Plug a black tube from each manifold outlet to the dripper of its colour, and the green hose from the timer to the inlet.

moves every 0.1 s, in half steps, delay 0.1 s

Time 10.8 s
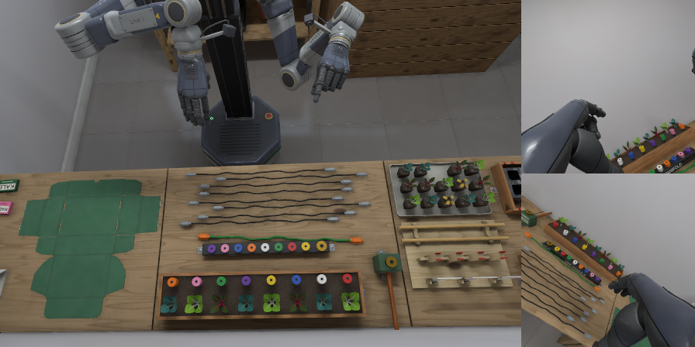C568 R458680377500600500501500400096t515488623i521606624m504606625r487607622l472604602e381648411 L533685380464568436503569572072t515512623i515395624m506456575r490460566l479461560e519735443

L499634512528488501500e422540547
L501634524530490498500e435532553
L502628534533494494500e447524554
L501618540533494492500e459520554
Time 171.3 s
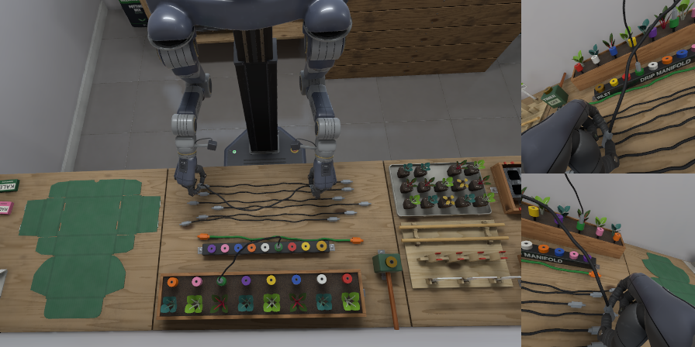C568 R438754341527595486459498409003t518534606i518559608m506545563r490543556l478542551e435745440 L531761339473596490478504597003t518467606i518442608m507455565r490458558l479459552e541745441

R469476456484520472500 L415490459490480532500t500497498
R469476452484520474500 L415490457490478530500
R473476446484520476500 L413488455490478528500
R479476436486518478500 L411488453490478526500t500496498
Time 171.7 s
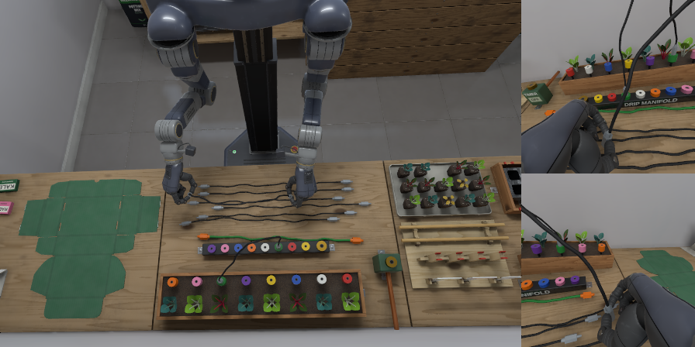C568 R432749331542587472447498415003t518534606i518559608m506545563r490543556l478542551e437746434 L514759330456588480465504594003t518467606i518442608m507455565r490458558l479459552e543746437

R487476426486518480500 L411488449490476524500
R497476416488516482500 L411488447490476522500
R507478408488512484500 L413486447490478518500
R513478402490510488500 L417486449490480514500
